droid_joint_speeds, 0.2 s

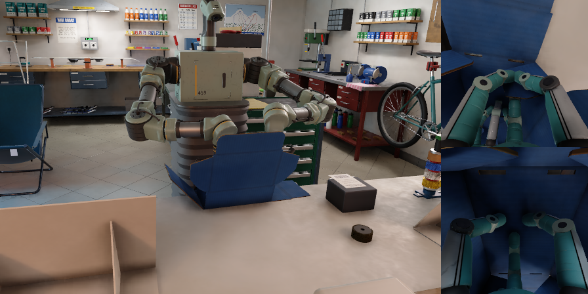R joints 65 19 -81 95 103 -113 -41, 473 -46 865, 1 0 -100, -88 47 -1, 28, tips 0 -23 144, 19 11 144, -19 11 144. L joints 69 30 -79 100 108 -106 -38, 491 108 905, 1 -10 -100, 75 66 -6, 0, tips 0 7 145, 5 -2 146, -9 -4 147. Torso joints 424. Base. Camera 1543 -328 1393, -92 24 -30, 24 97 2

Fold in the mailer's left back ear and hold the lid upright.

[0.00, 0.00, 0.00, 0.00, 0.00, 0.00, 0.00, 0.73, 0.000, 0.000, 0.000, 0.000, 0.000, 0.000, 0.000, 0.000, 0.000, -0.03, -0.07, -0.05, -0.06, -0.01, 0.03, 0.54, 0.91, 0.000, 0.000, 0.000, 0.000, 0.000, 0.000, 0.000, 0.000, 0.000, 0.001, 0.000, 0.000, 0.00]
